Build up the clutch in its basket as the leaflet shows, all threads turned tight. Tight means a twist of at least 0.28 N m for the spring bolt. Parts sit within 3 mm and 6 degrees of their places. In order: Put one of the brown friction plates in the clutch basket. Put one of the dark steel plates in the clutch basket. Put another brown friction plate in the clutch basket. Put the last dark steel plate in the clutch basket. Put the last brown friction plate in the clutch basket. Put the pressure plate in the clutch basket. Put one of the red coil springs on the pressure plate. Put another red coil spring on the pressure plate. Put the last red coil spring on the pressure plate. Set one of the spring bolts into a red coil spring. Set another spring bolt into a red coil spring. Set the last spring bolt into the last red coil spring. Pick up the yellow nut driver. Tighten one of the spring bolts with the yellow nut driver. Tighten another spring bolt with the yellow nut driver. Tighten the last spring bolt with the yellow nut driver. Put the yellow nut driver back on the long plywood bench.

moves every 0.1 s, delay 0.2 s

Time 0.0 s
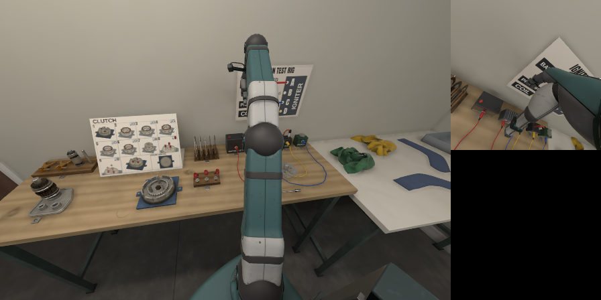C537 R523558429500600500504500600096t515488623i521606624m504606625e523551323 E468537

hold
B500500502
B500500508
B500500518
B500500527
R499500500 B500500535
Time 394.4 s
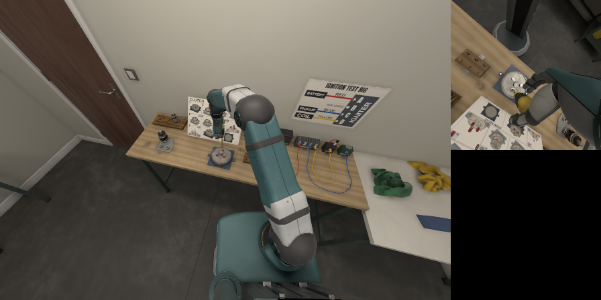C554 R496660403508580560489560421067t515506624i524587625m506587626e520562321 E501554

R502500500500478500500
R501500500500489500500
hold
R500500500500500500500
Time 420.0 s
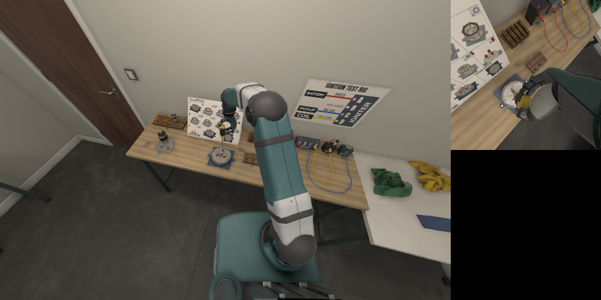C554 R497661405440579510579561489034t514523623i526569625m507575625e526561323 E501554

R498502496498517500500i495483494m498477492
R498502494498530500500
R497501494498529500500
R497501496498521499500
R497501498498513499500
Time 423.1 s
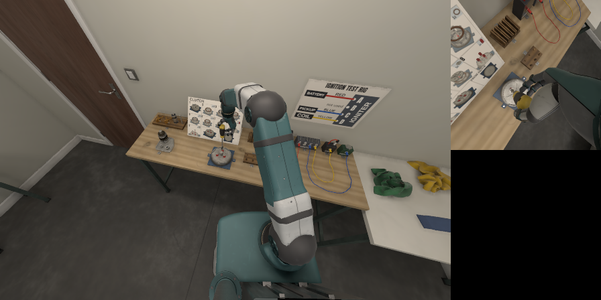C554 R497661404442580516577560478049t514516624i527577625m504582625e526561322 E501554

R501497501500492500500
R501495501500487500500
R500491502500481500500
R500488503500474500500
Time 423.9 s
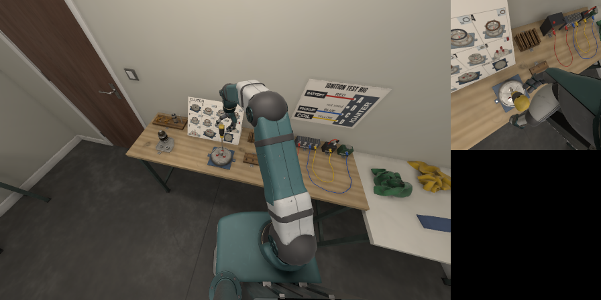C554 R497655404442580484577560520067t515506624i524587625m506587625e527562324 E501554

R497485504500461500500
R497487503500461500500
R497490502500464500500
R497494501500469500500
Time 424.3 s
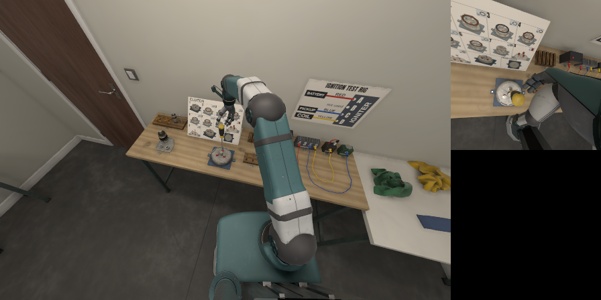C554 R497648405460580455553560559067t515506624i524587625m506587625e527565326 E501554

R497497501500476500500
R498499501500483500500
R500500500500491500500
hold
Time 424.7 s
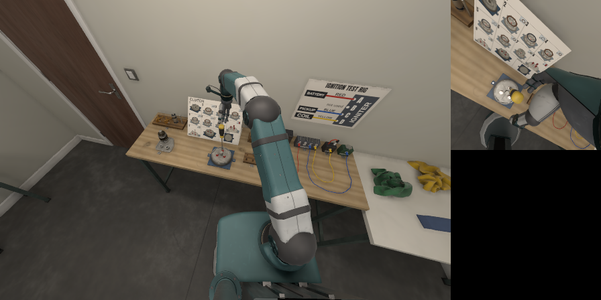C554 R496646405482580442524560576067t515506624i524587625m506587625e525569328 E501554

hold
hold
hold
hold
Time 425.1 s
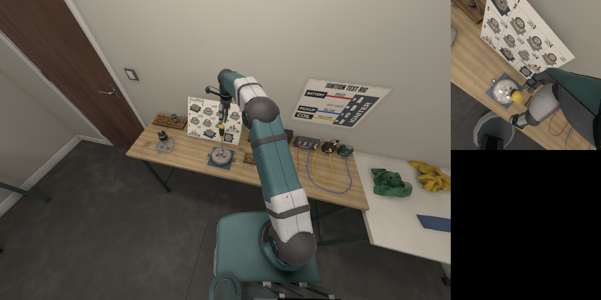C554 R496646405485580442520560577067t515506624i524587625m506587625e525569328 E501554

hold
Rt500500501i499501501m500499500
Rt500496501i498506501m499486496
Rt500489501i495512500m499464478
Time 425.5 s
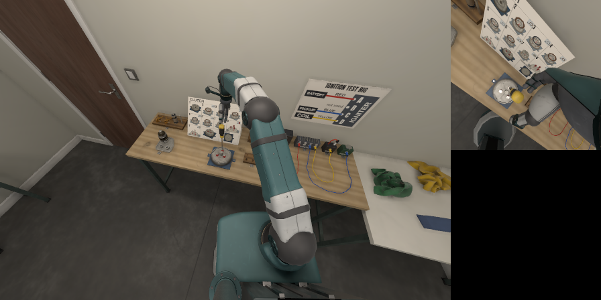C554 R496646405485580442521560577067t515506624i524588625m506587625e525569328 E501554

Rt500485499i494513499m500461460
Rt500487498i494511498m501475458
Rt500493498
Rm501499490
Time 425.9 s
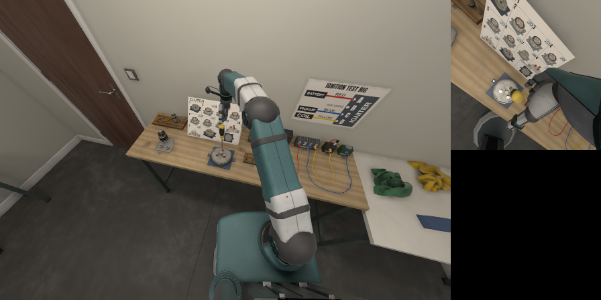C554 R496646405485580442521560577067t515492624i518602625m505547593e525569328 E501554

Rm500500496
hold
hold
hold
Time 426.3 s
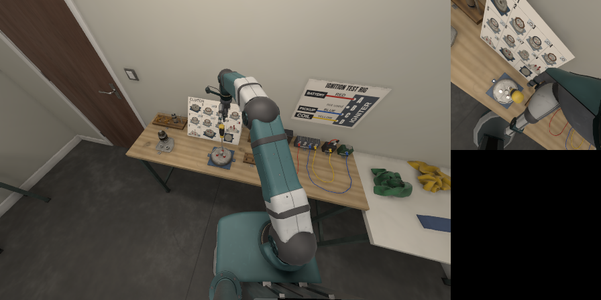C554 R496646405485580442521560577071t515488623i516604624m506544574e525569328 E501554

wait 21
R498500500502496501500t500515501i499488501
R497500500504492501500t500517501i499487501
R497499499508486502500t500514500i500488500
R498500498512481502500t500512500i500490500
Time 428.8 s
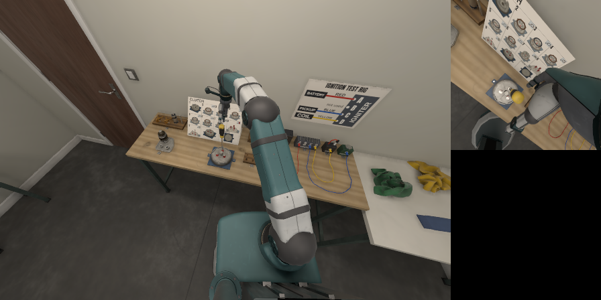C554 R496646405487581443516558580054t515500624i515593626m506544574e525568327 E501554

R499500497515475501500t500508500i500496500
R498501496518471500500t500506500i500496500
R497503496521468498500i500496500
R497506495523467496500t500499500i500501500
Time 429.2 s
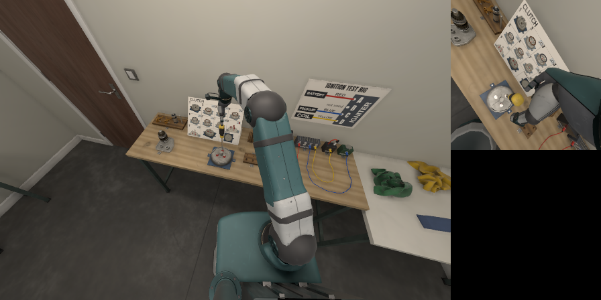C554 R496647405504592460484540590038t515511624i515585626m506544574e526558320 E501554

R498509494525466493500t500507500i500494500m500500499
R499512494527467491500t500499500i500499500m501500500
R499513494527469489500t501508499i501491499m500500499
R498514494526471488500t500498500i500501500m500500501
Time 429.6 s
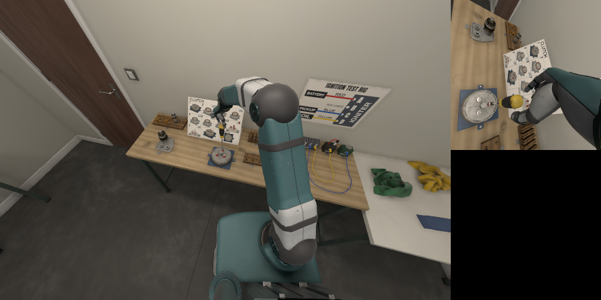C554 R496651404523597503442511581033t515515624i515581626m506544574e527549311 E501554

R498516495525475487500i500502500
R499516496523479487500
R500515496520484489500i500501500
R500514497516488491500
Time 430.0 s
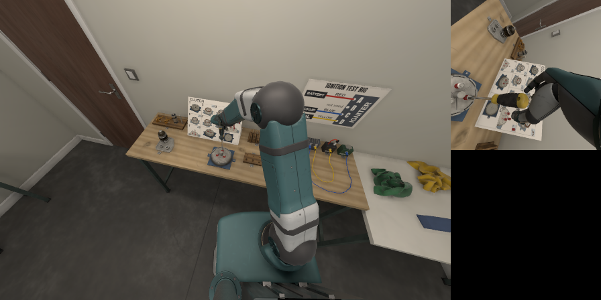C554 R495657403531583547416500555034t515513624i515581625m506544575e526547309 E501554

R500512498510492494500
R500509500505496496500
R500507500
R500504500501500500500
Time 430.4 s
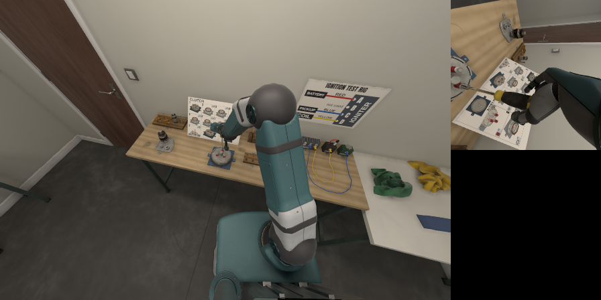C554 R495661403531570564410500543035t515513624i515581625m506544575e524550311 E501554

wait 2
R500500500
hold
Rt500505500i500495500
hold
Rt500505500i500495500
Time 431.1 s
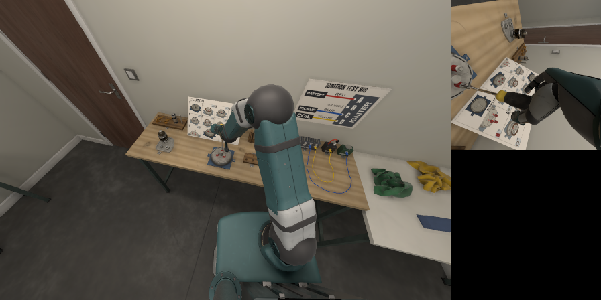C554 R495663403531570565410500543035t515513624i515581625m506544575e524551312 E501554

Rt500504500i500495500
Rt500504500i500495500
Ri500495500
Rt500504500i500495500
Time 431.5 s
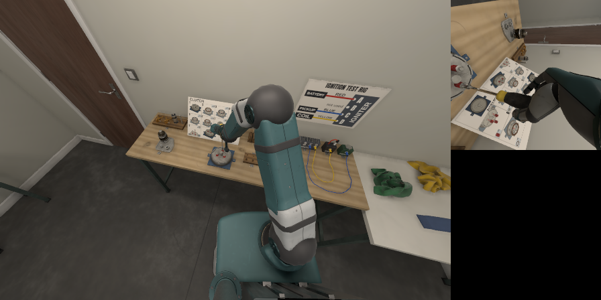C554 R495663403531570565410500543025t515519624i515574626m506544575e524551312 E501554

Rt500504500i500495500
Rt500504500i500494500
Rt500501500i500497500
Rt500503499i500496499m500500499
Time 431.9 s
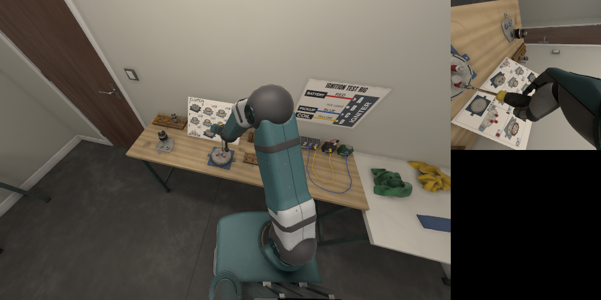C554 R495663403531570565410500543019t515523624i515569626m506544575e524551312 E501554

Rt500507499i501493498m500500497
R500499500t500508498i501493498
R500494500t501509498i501492498m500500497
R501488500t500509498m500500497
R505479498500501500500m500500497
R512474494500502500500t500508499m500500497
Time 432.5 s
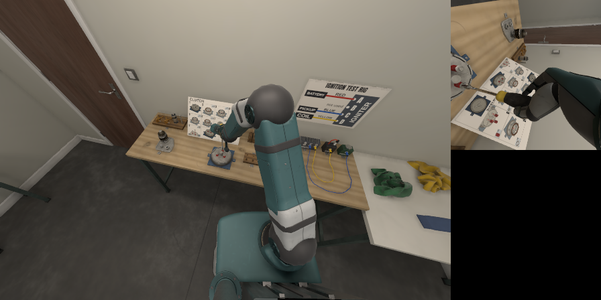C554 R495661403531570565410500543017t516524624i516567625m506544571e525549311 E501554

R527482487499505500500
R541493482498507501500m500500497
R548500479498509501500
R550501479499510501500m500500497
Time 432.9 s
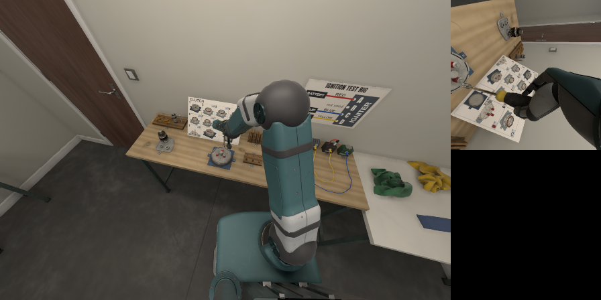C554 R503653399534570562412500548017t516524624i516567625m506544568e530543304 E501554

R550501479499510501500
R550501479498510501500m500501498
R551502479498511501500
R551502479499512501500
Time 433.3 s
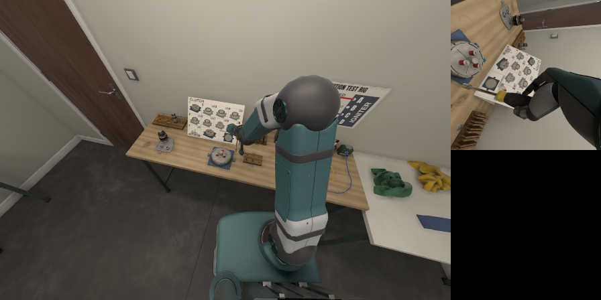C554 R524654389541572556420499560017t516524624i516567625m506544564e537538298 E501554

R551502478499512501500
R551502478498512501500
R552501479498513501500
R552501479499514501500
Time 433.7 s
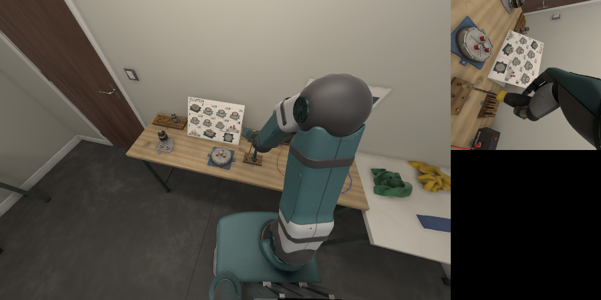C554 R545655380548574547431499572017t516524624i516567625m506545563e544536293 E501554

R552502479499514501500
R552502479499514501500
R552501478499515501500
R552501478499515501500
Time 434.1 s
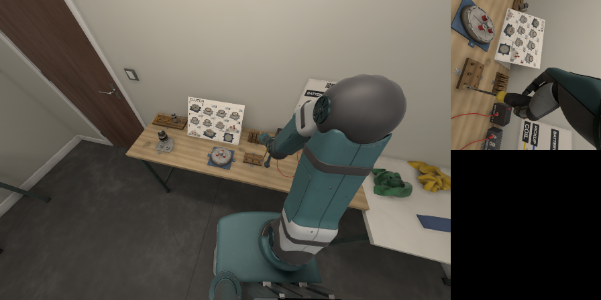C554 R566656370555576535447499585017t516524624i515567625m506545563e550534290 E501554

R552502478499515501500
R553502479499515501500
R553501478499515501500
R552501478499515501500
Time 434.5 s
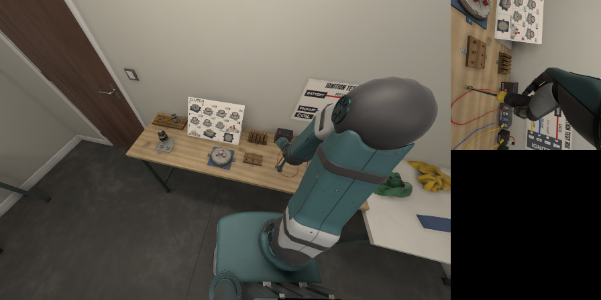C554 R587656360559578521467499594017t516524624i515567625m506545563e556534287 E501554

R552501478500516501500
R553502478500516501500
R553502477499515501500
R553501477499515501500
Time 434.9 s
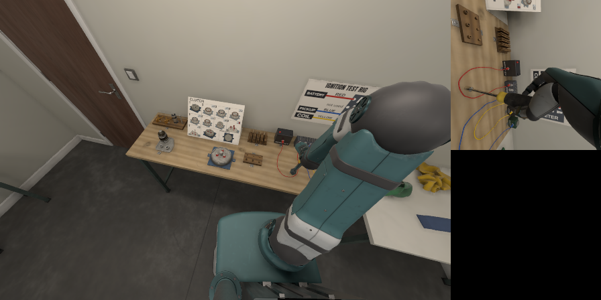C554 R608657351560579508489499599017t516524624i515567625m506545563e563535285 E501554

R552504477500514501500
R551507477500514501500
R550514478500513501500
R547522480500511500500
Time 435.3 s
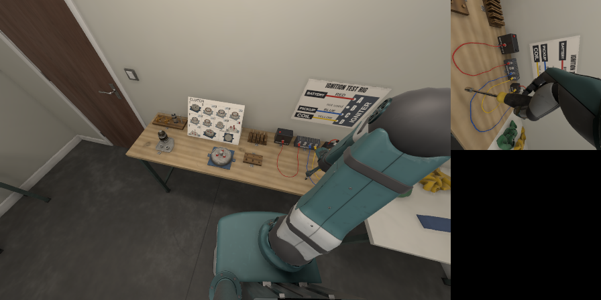C554 R629659341559581495510500600017t516524624i515567625m506545563e571537285 E501554

R543529481500509500500
R538533483500508500500
R528532487500506499500
R518528492500503499500
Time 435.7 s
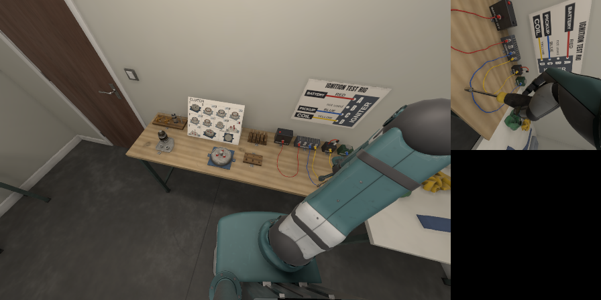C554 R647669333556582485525500597017t515524624i515567625m506545563e586546289 E501554

R505521497
R493514501500499500500
R477507506500497501500
R465502510501496503500
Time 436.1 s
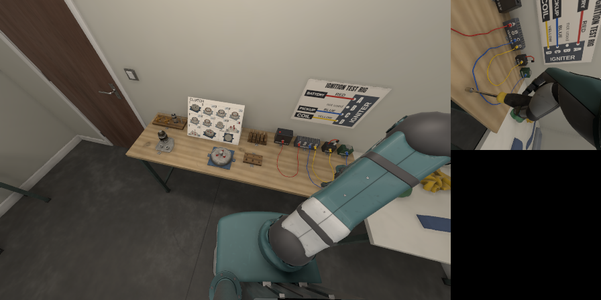C554 R653680330556581483529500596017t515524624i515567625m506545563e593553293 E501554

R459502511502497506500
R458505512502499509500
R458510512502500510500i501494499
R459514512502500510500t501507498
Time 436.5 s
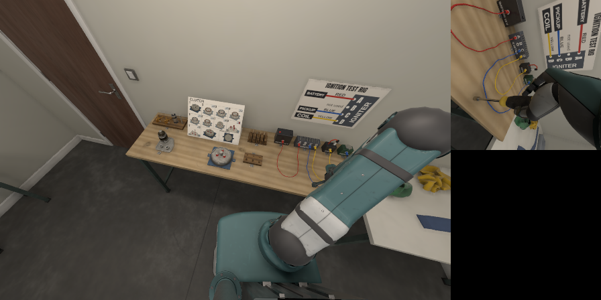C554 R638682334551585487525500597015t515525624i516565625m506545563e588550296 E501554

R461518511502500509500t500504499i500496499
R463522511502500509500
R472521509502500507500
R486511505t500501500i500498500
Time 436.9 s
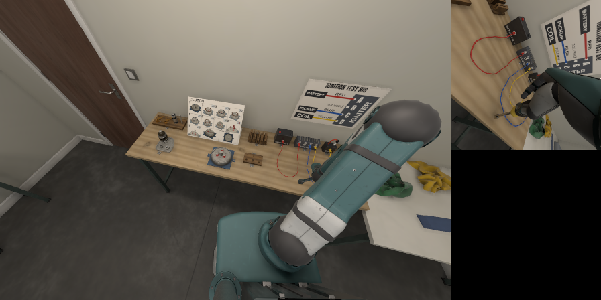C554 R621689338539591490525500597004t516533623i516559624m506545563e585553303 E501554

Rt500502500i500498500
Ri500498500
R500500500t500502500i500497500m500500499
Rt500502500
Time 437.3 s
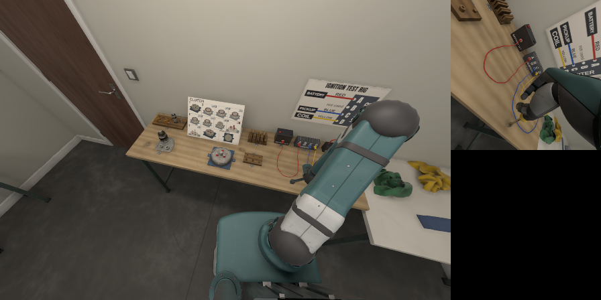C554 R615693340535593491525500597002t516534623i516557623m506545563e585555306 E501554

Rt500502500
Rt500502500i500497500
Rt500502500
Rt500502500
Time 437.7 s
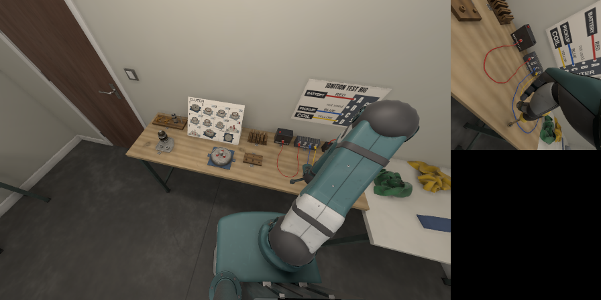C554 R615693340535593491525500597000t516537623i516554624m506545562e585555306 E501554

Rt500503500i500497499
hold
hold
Rt500503499i501497499
